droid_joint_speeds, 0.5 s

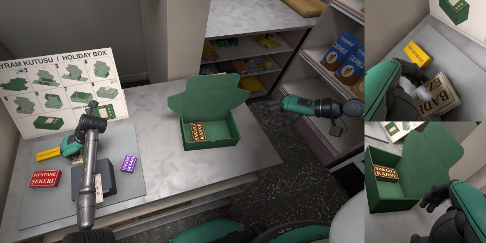R joints 26 99 -41 125 115 -18 -34, 428 -263 163, 21 20 -96, 71 64 29, 46, tips 15 17 124, 24 77 126, 6 77 125, -10 40 66, -21 39 60. L joints 38 33 -22 73 2 -94 86, 557 445 29, 1 0 -100, -15 -99 0, 50, tips 15 -13 124, 24 -79 125, 6 -79 125, -9 -40 63, -21 -39 57. Torso joints 284. Base. Camera 148 205 696, 54 -21 -81, -29 -95 5

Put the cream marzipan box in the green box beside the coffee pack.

[0.00, 0.00, 0.00, 0.00, 0.00, 0.00, 0.00, 0.52, 0.000, 0.000, 0.000, 0.000, 0.000, 0.000, 0.000, 0.000, 0.000, 0.000, 0.000, 0.000, 0.000, 0.000, 0.000, 0.03, 0.03, 0.03, 0.11, 0.02, -0.12, -0.05, 0.63, 0.000, 0.000, 0.000, 0.000, 0.000, 0.000, 0.000, 0.000, 0.000, -0.001, 0.000, -0.006, 0.000, -0.002, -0.006, 0.000, 0.000, 0.000, 0.000]
